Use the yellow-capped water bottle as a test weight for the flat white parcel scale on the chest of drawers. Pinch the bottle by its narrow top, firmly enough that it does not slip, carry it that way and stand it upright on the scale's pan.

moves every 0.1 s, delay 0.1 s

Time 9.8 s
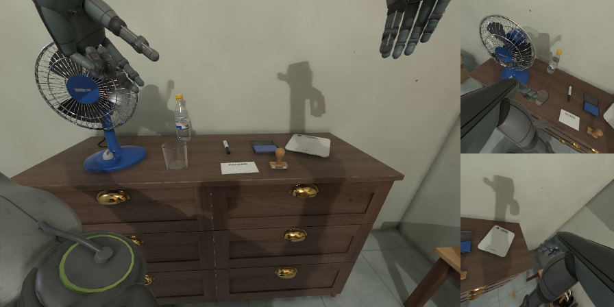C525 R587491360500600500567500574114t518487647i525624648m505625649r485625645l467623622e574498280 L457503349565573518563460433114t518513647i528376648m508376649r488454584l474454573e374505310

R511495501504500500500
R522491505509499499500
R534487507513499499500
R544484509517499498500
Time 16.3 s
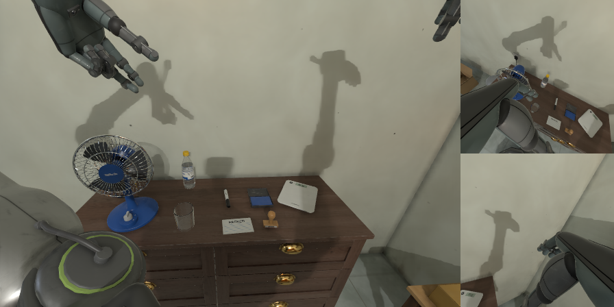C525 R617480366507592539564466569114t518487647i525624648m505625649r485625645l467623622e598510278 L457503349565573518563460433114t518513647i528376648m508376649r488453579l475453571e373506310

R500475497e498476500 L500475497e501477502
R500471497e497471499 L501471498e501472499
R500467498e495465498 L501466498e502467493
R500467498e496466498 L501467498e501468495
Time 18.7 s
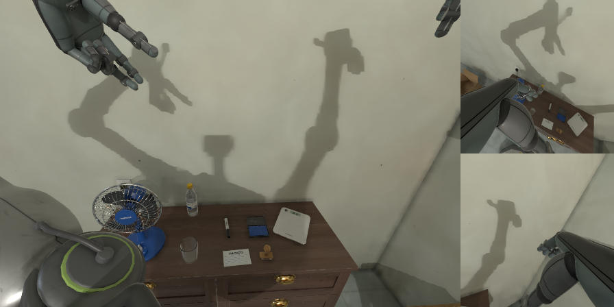C525 R617478366507592539564466569114t518487647i525624648m505625649r485625645l467623622e597508277 L457501349565574518563460433114t518513647i528376648m508376649r488453579l475453571e374504306

R500473497e499474501 L500473497e501475504
R500473497e498473500 L500473497e501475504
R500475497e499475501 L500474497e501477507
R500478497e501479503 L500477498e500480513
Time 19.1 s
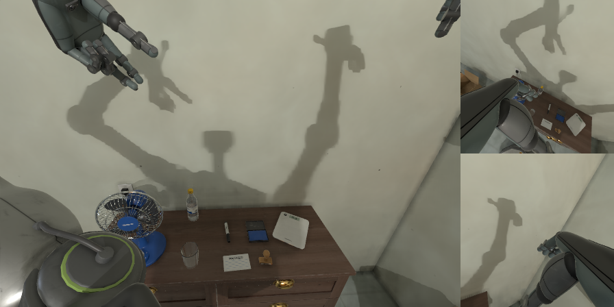C525 R617478366507592539564466569114t518487647i525624648m505625649r485625645l467623622e597509277 L457501349565574518563460433114t518513647i528376648m508376649r488453579l475453571e373504306

R500483498e502485503 L500483498e500486515
R500489498e500489502 L500488498e501491512
L501494498e501496507
hold
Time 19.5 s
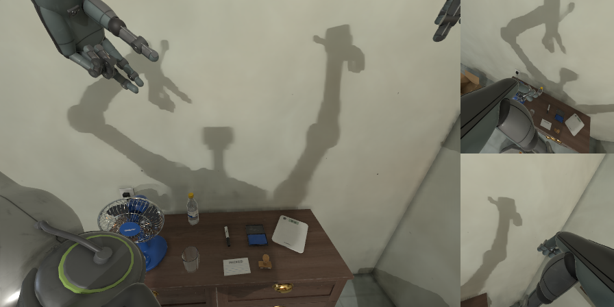C525 R617480366507592539564466569114t518487647i525624648m505625649r485625645l467623622e598510278 L457503349566573518563460433114t518513647i528376648m508376649r488453579l475453571e373506310

hold
hold
hold
L500498499
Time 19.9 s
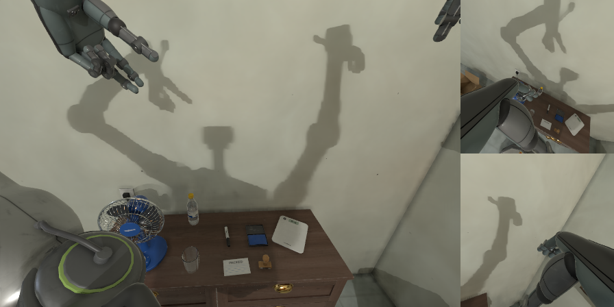C525 R617480366507592539564466569114t518487647i525624648m505625649r485625645l467623622e598510278 L457503349565573518563460433114t518513647i528376648m508376649r488453579l475453571e373505310

L501499502
L502499506
L504499511501500500500
L505499516501499499500
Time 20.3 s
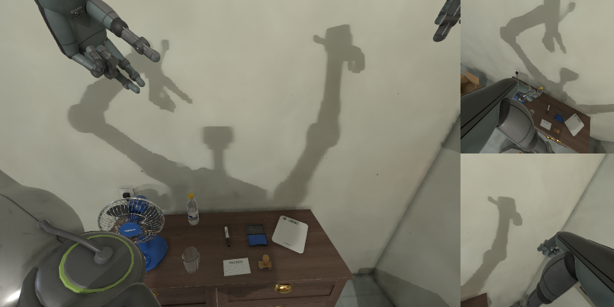C525 R617480366507592539564466569114t518487647i525624648m505625649r485625645l467623622e598510278 L457503350565574518563460433114t518513647i528376648m508376649r488453579l475453571e374505311

L506500521
L506501526502499499500
L507502531502498499500
L508504536502498498500
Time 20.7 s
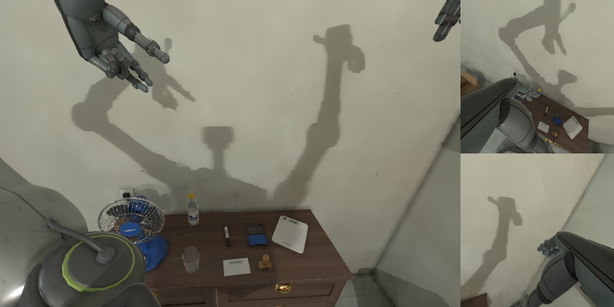C525 R617480366507592539564466569114t518487647i525624648m505625649r485625645l467623622e598510278 L459503359566573519563461433114t518513647i528376648m508376649r488453579l475453571e375506316

L509506540502497498500
L510509543502497498500
L510511547502497498500
L511515550502496499500
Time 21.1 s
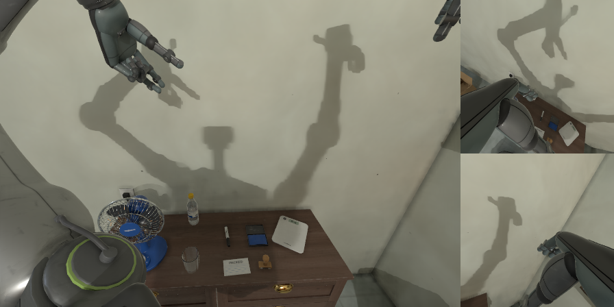C525 R617480366507592539564466569114t518487647i525624648m505625649r485625645l467623622e598510278 L462506373567571522563460434114t518513647i528376648m508376649r488453579l475453571e379510326

L511519554502496499500
L510523557502495499500
L509528558502494498500e518533544
L507533560502493499500e519538545
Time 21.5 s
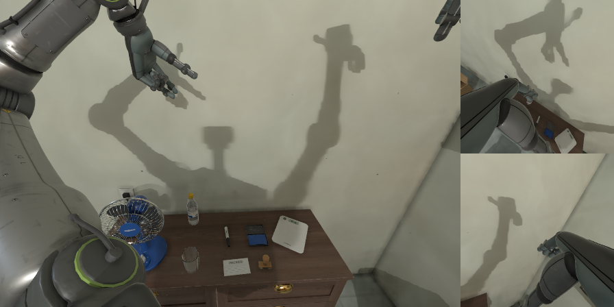C525 R617480366507592539564466569114t518487647i525624648m505625649r485625645l467623622e598510278 L466513393567570525565460436114t518513647i528376648m508376649r488453579l475453571e383515337

R500499498 L507539561502493499500e519542544
L505545561502493500500e518541537
L503551559502492500500e517545534
L500555557501491501500e517549533
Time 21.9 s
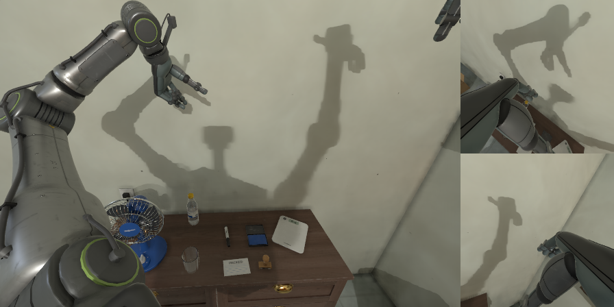C525 R617480366507592539564466569114t518487647i525624648m505625649r485625645l467623622e598510277 L468526415566569531569460440114t518513647i528376648m508376649r488453579l475453571e389527350

L498560554501491502500e518553531
L496565552501491503500
L494571549501491504500
L492575545500491504500
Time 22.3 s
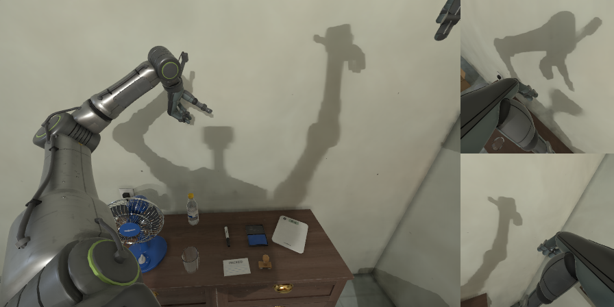C525 R617480366507592539564466569114t518487647i525624648m505625649r485625645l467623622e598510278 L467547435561570537575462447114t518513647i528376648m508376649r488453579l475453571e393543360

L489578540500491505500
L487579534500491506500
L485580528500491507500
L483580522499491508500
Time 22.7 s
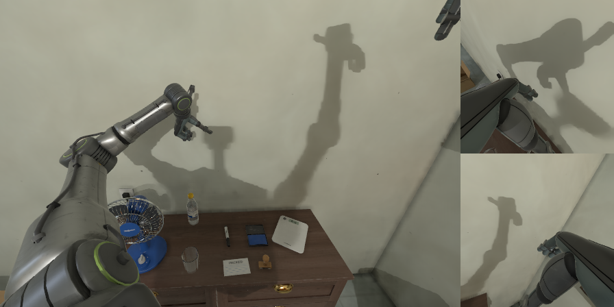C525 R617480366507592539564466569114t518487647i525624648m505625649r485625645l467623622e598510277 L463574449554573542582466455114t518513647i528376648m508376649r488453579l475453571e398561365

L482580517499492508500
L481579513499493508500
L481578508499494509500
L480574504499494509500
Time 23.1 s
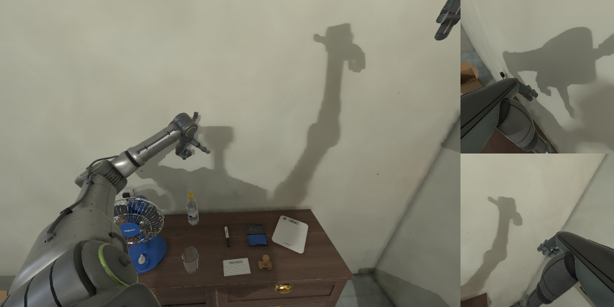C525 R617479366507592539564466569114t518487647i525624648m505625649r485625645l467623622e598510277 L457602456543579544589473462114t518513647i528376648m508376649r488453579l475453571e401580365

L480570499499494509500
L480566496498495509500
L482561493498495508500
L483556491498496508500
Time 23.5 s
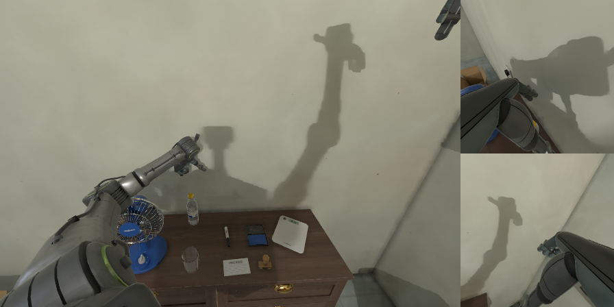C525 R617479366507592539564466569114t518487647i525624648m505625649r485625645l467623622e598510277 L450627457532583545593481468114t518513647i528376648m508376649r488453579l475453571e403597361

L484550490499496507500
L485544490498497507500
L487538490498498506500
L489531490499498505500
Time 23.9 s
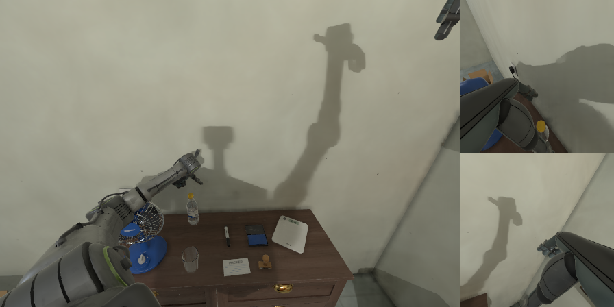C525 R617479366507592539564466569114t518487647i525624648m505625649r485625645l467623622e598510277 L444645454523587544595488473114t518513647i528376648m508376649r488453579l475453571e404609357

L491525491499499504500
L493519492499499503500
L495512494
L497506495500499501500
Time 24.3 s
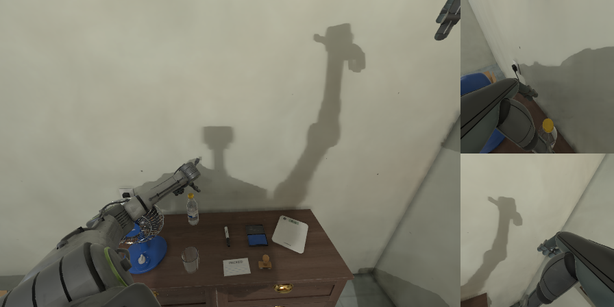C525 R617479366507592539564466569114t518487647i525624648m505625649r485625645l467623622e598510277 L441654452519589543596492474114t518513647i528376648m508376649r488453579l475453571e405615353

hold
hold
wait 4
L500497497
hold
